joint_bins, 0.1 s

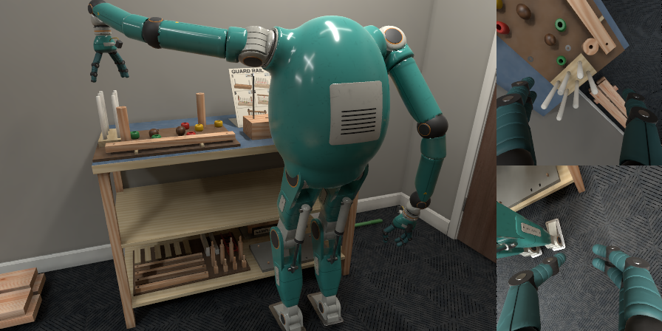R joints -33 17 -15 51 136 -15 -15, -99 -324 413, 30 13 -94, -24 -95 -21, 39, tips 0 -29 145, 12 28 147, -12 28 147. L joints 69 87 -38 37 78 -107 -78, 385 708 1083, 0 0 -100, -70 71 0, 126, tips 0 75 145, 12 -74 147, -12 -74 147. Torso joints 485. Base. Camera -1063 612 1237, 89 -28 -37, -31 -95 -1

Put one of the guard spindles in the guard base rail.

128 128 128 128 128 128 128 80 128 128 128 128 128 128 128 128 128 121 129 130 132 131 131 130 241 128 122 128 128 134 128 128 134 128 128 128 128 128
